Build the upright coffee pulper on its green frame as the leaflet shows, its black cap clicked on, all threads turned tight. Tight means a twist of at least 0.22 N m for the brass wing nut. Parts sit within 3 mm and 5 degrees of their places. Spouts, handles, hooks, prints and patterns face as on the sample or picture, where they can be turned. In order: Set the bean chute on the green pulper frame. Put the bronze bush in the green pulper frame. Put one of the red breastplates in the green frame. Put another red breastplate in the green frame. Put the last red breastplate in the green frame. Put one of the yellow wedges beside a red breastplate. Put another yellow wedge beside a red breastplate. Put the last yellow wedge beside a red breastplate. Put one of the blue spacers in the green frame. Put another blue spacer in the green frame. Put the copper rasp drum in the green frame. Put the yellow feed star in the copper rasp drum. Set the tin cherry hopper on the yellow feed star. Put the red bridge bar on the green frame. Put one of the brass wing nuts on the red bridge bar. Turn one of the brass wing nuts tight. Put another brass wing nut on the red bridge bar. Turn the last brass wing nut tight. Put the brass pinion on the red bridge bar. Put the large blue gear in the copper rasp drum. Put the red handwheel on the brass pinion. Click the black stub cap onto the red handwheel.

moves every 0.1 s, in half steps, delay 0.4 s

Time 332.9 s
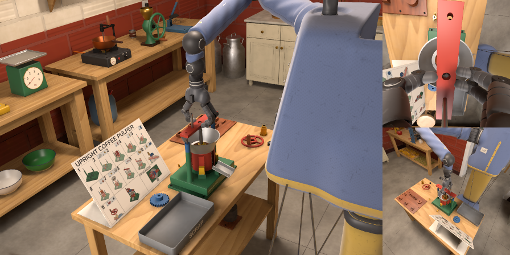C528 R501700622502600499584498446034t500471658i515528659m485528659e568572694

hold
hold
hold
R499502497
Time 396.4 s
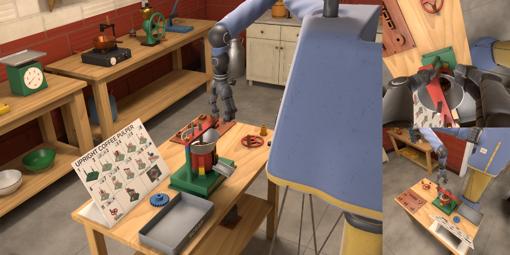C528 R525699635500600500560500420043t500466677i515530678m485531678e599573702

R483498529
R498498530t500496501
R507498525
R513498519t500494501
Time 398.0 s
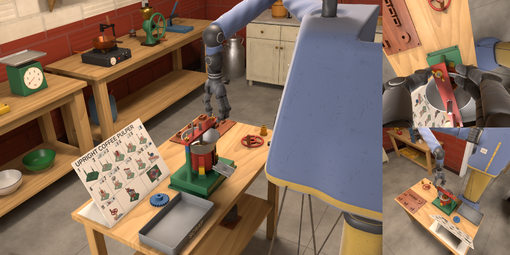C528 R520700642500600500561500421051t500457678i515530678m485531678e600573702

Rt500517496
Rt500518496
R501496492t500519496e503496499
R495496498t500520495
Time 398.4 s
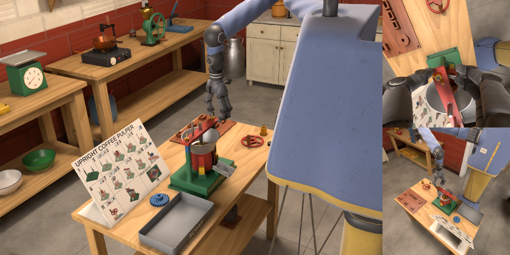C528 R521700643500600500560500420049t500459678i515530678m485531678e600574703

R490496502t500520495
R490496502t500519495
R491492500
R495484496
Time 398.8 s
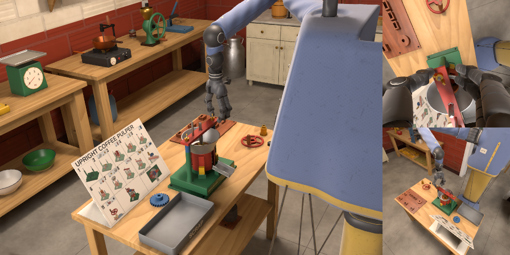C528 R520700644500600500559500419045t500463678i515530678m485531678e600573702

R497474492t500510496
R500468491
R500470489t500508497
Rt500506498
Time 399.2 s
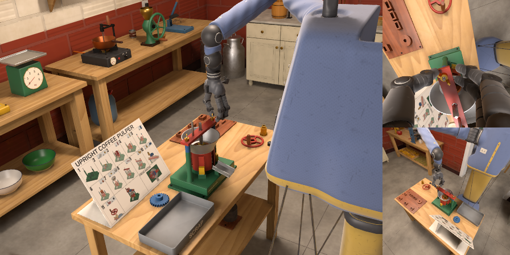C528 R519700646501600500559499420035t500473676i515530678m485531678e599573702

Rt500493502
Rt500489503
Rt500489503
hold
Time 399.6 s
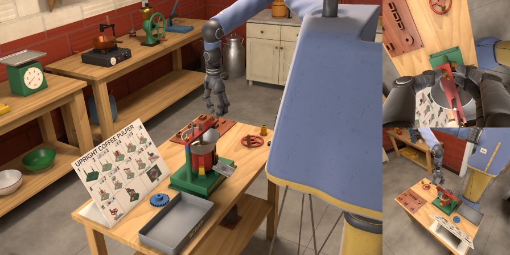C528 R518695645500600500560500420028t500480673i515530678m485531678e601571702

R502492496
R502470496
R504448502
R526468525e557492505
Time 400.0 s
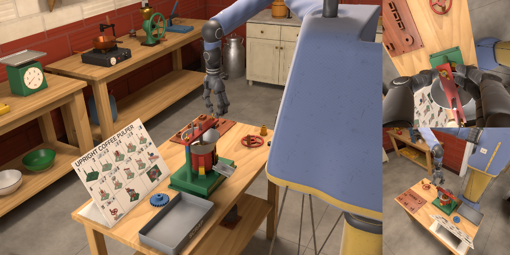C528 R518695645500600500560500420037t500471676i515530678m485531678e601571702

R554506552
R570536570
R570542575
R567544571502502501500e600548507
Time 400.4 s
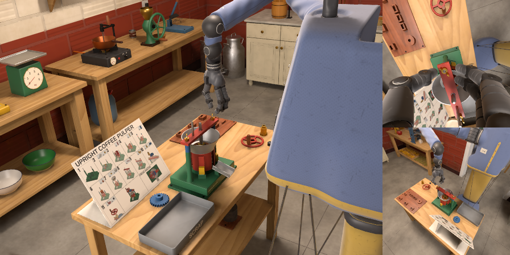C528 R519689646500600500560500420040t500468676i515530678m485531678e603569702

R567544567e596544501
R567544567e596544496
R568546569
R568544569501502498500
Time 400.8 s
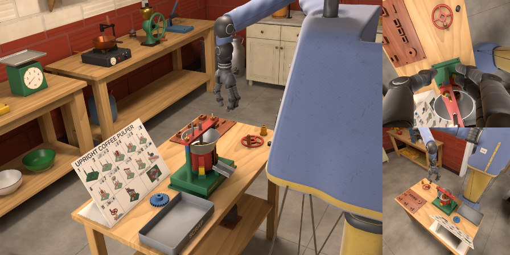C528 R533696661500600499560499420040t500468676i515530678m485531678e623576704

R570546570
R568546569
R568546569502502501500
R566548568
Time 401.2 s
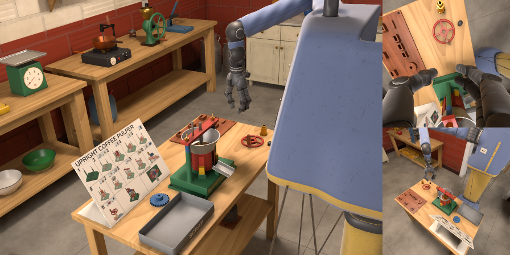C528 R547706675500600499559500419040t500468676i515530678m485531678e643585703

R564548568
R565552566
R565554566
R560558562
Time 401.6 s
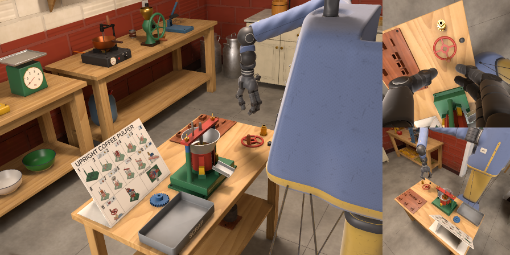C528 R560716689500600499558499419040t500468676i515530678m485531678e661594700

R556560557502502501500
R546558544
R532554532
R519542517
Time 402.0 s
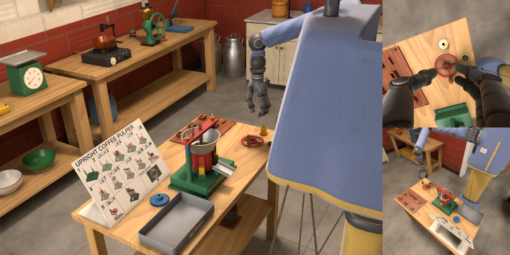C528 R575729705500600499558499419040t500468676i515530678m485531678e673601695

R510534507
R502518501
R501508498
hold
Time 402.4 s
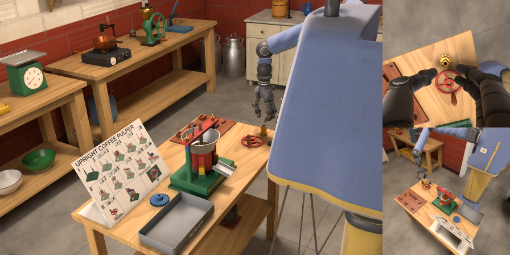C528 R584742714500600499557499418040t500468676i515530678m485531678e677603693

hold
hold
hold
hold
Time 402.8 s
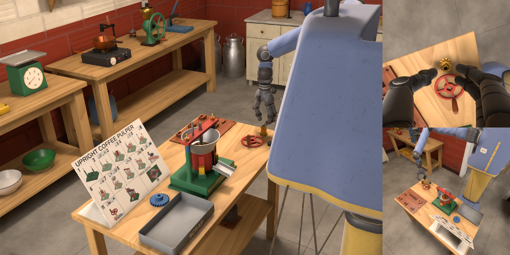C528 R584746715500600499557500418040t500468676i515530678m485531678e676604694

R499496497
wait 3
R500512500
R498528504
R499540502e475510507
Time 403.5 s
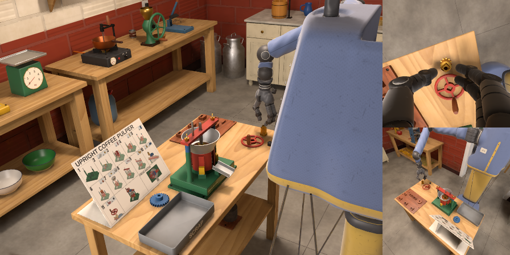C528 R584746715500600500557500418040t500468676i515530678m485531678e676604694

R498540499t500504500i500496500m500497500e478514506
R502536496t500512500i500489500m500489500
R502526496i500489500
R501516498t500506500i500490500m500489500
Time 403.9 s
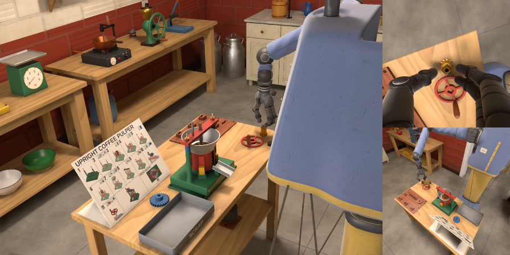C528 R584750715500600500557500418040t500468676i515530678m485531678e673604695

R501508498t500503498i500499499m500500499
Rt500510496i500493497m500496498
Rt500517492i500489495m500491496
Ri500488495m500490496
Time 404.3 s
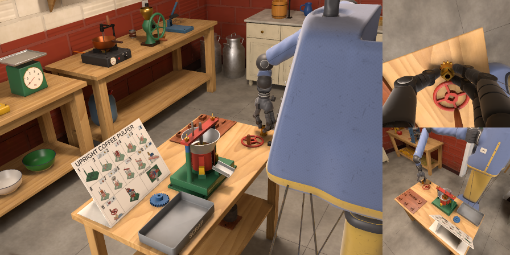C528 R584758715500600499557500418023t500477677i515523678m485522678e670606697

Rt500518493i500486495m500488496
Ri500485495
hold
hold
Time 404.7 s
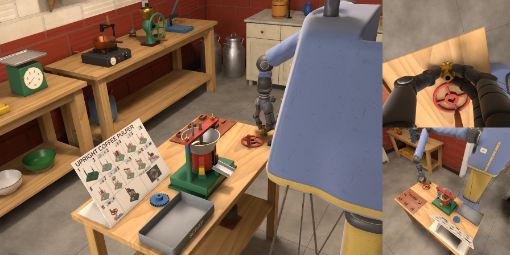C528 R584759715500600500557500418021t500478675i515522677m485521677e669606697

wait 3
R501492498
R501488498
R499482497
R500478496
R502482496
hold
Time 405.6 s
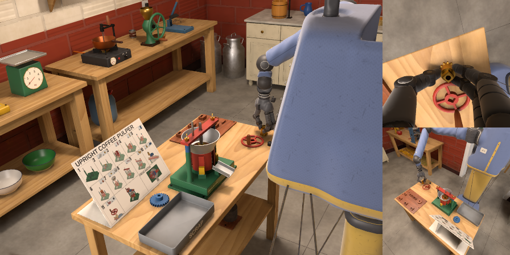C528 R584758715500600500557500418020t500479675i515522677m485521677e669606697

R501494498
hold
R499492497
R500482496
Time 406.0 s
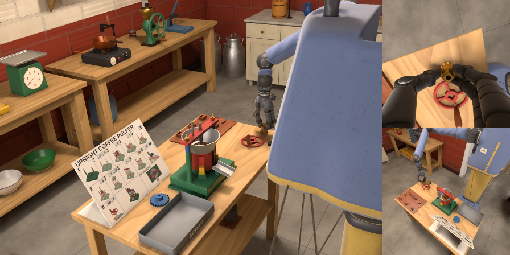C528 R584755715500600500557500418020t500479675i515522677m485521677e671606696

R498466495
R493446486500498500500
R484430477500496500500
R470418463500496500500
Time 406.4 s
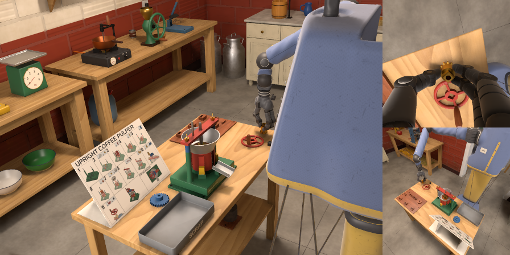C528 R584755715500600500557500418020t500479675i515522677m485521677e671606696

R458414451500496500500
R450418441498494499500
R446426435499494497500
R441432430499494497500
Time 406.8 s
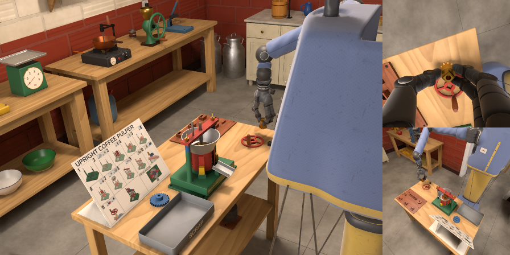C528 R582746713499600500559500419020t500479675i515522677m485521677e675605694

R437434429498494499500
R438438427498492499500
R439440425498492499500
R438440422500492500500
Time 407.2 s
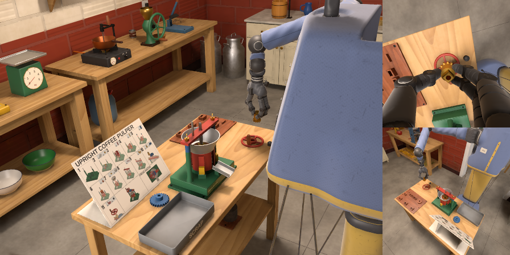C528 R571728700500600500562500421020t500479675i515522677m485521677e673603695

R437444424500494500500
R435444423498494499500
R435444423499492497500e411468518
R435444423499492497500e412464516
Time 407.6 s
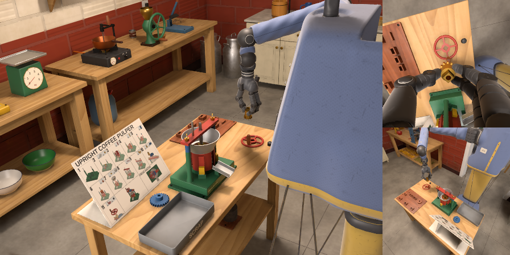C528 R558716686500600500566500425020t500479675i515522678m485521677e662601700

R436442422498492499500t500516494i500484494e413468510
R440444423498492499500e414474506
R437440424500492500500e409468503
R438446422500494500500e406468500
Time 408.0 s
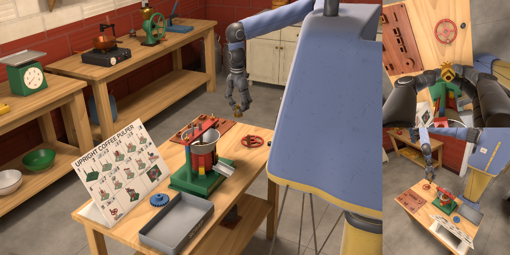C528 R546706673500600500569500428020t500479675i515522678m485521677e645596704

R436446422498494499500e406464496
R435444423498494499500e405440488
R439446425498492499500e406408476
R441446426500492500500e407384463
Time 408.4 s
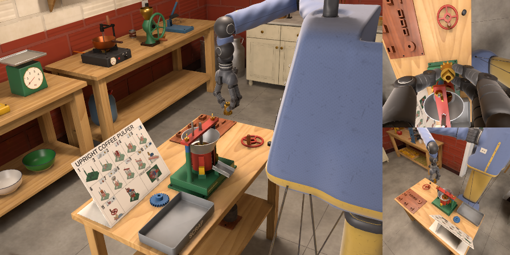C528 R531694655501600500574500432020t500479675i515522677m485521677e624589706

R437444424500494500500e408380455
R435446423500494500500e413404455
R435450423498494499500e417440459
R436458422497494501500e419462460
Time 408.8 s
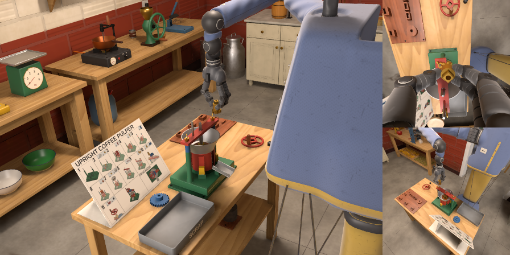C528 R518684640501600500577499436020t500479676i515522677m485521677e602575703

R439466425e423474462
R445484432500496500500e425488467
R455502443500496500500e435504474
R472518464e458514486
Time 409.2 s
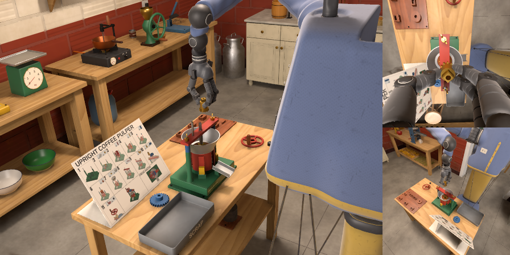C528 R504673625502600500580498439020t500479676i515522677m485521677e581554693

R489524484e481520498
R502520496e498518505
R503510497
hold
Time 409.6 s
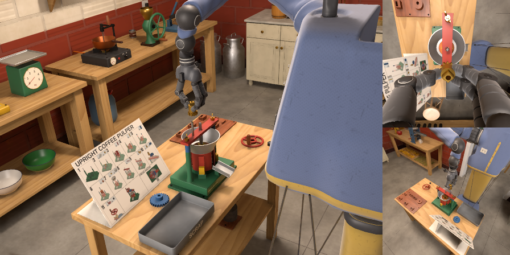C528 R494672613502600500581498441020t500479676i515522677m485521677e564550685

hold
hold
R501496498
hold
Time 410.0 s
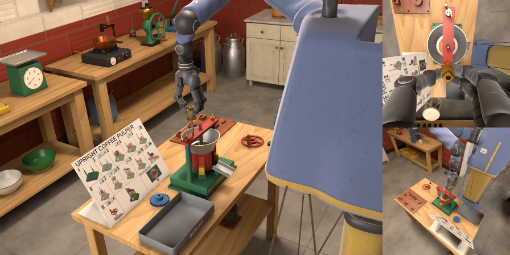C528 R492676611502600500581498442020t500479676i515522677m485521677e560553685

hold
hold
R503496497500498500500
hold
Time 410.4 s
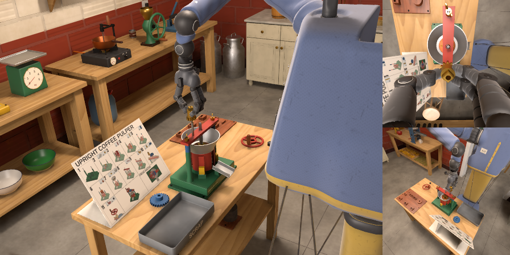C528 R492676611502600500581498442020t500479676i515522677m485521677e560553685

R502496496500500500500
hold
hold
R502498496
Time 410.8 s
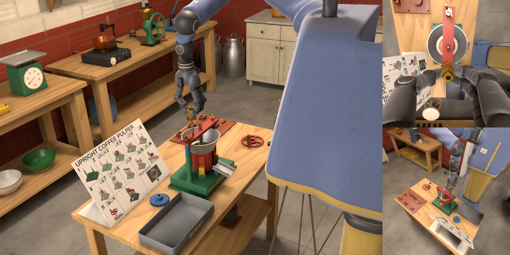C528 R492676612502600500582498442020t500479676i515522677m485521677e561553685

hold
R502498496
hold
hold
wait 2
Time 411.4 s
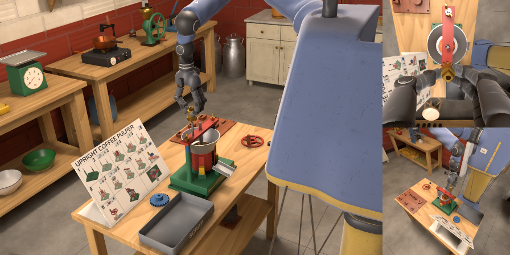C528 R492677611502600499581498442020t500479676i515522677m485521677e561553685

hold
R500496496
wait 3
R501502492
R502508490502500501500
R502510490
R501508494
R500508496
